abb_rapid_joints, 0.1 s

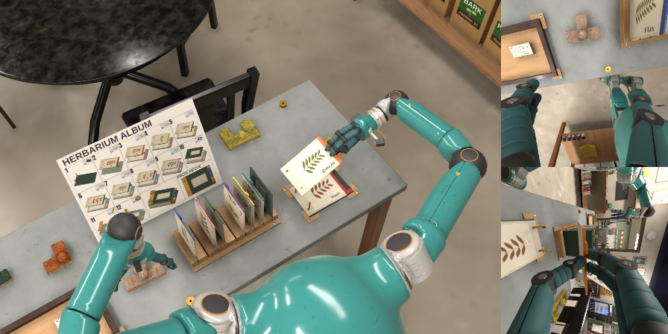R joints 81 80 -65 77 -12 86 80, 491 -237 188, -24 93 -27, -6 26 96, 0, tips 0 -7 145, 12 8 146, -12 7 146. L joints 90 130 -45 136 -53 92 -53, 271 365 243, -1 1 -100, 0 -100 -1, 126, tips 0 75 145, 12 -74 147, -12 -74 147. Torso joints 411. Base. Camera -402 269 1620, 53 -15 -83, -32 -95 -3
T_ROB_R: MoveAbsJ [81.1,80.3,-65.0,76.6,-12.1,86.2,80.5], vmax, fine, tool0;
T_ROB_R: g_MoveTo 0.0;
T_ROB_R: Set_thumb [0.0,-6.5,144.5];
T_ROB_R: Set_index [11.5,7.8,145.9];
T_ROB_R: Set_middle [-11.5,7.5,146.2];
T_ROB_L: MoveAbsJ [90.4,130.1,-44.6,136.3,-53.2,92.0,-53.0], vmax, fine, tool0;
T_ROB_L: g_MoveTo 126.1;
T_ROB_L: Set_thumb [0.0,75.1,145.4];
T_ROB_L: Set_index [11.5,-74.1,146.5];
T_ROB_L: Set_middle [-11.5,-74.1,146.5];
Set_torso [411.3];
Set_base [0.0,0.0,0.0];

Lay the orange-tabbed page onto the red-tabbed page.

T_ROB_R: MoveAbsJ [74.2,75.8,-64.9,68.2,-8.6,92.2,72.2], vmax, fine, tool0;
T_ROB_R: Set_thumb [0.0,11.5,134.5];
T_ROB_R: Set_index [11.5,-7.3,138.9];
T_ROB_R: Set_middle [-11.5,-8.5,138.2];
T_ROB_L: MoveAbsJ [90.3,130.0,-44.6,136.3,-53.2,92.0,-52.9], vmax, fine, tool0;
Set_base [0.0,0.1,0.0];
